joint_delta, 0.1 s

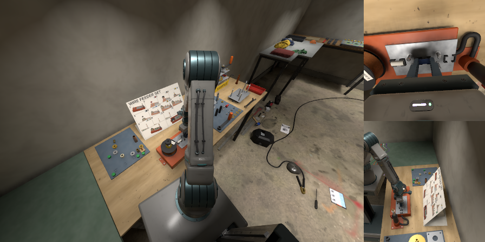R joints 33 32 4 126 -6 22 -36, 405 -198 74, 0 0 -100, 19 -98 0, 29. Torso joints 594. Base. Camera -9 107 765, 57 -36 -73, -54 -84 0

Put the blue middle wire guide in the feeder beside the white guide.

R500502500500500499500515 B500500500
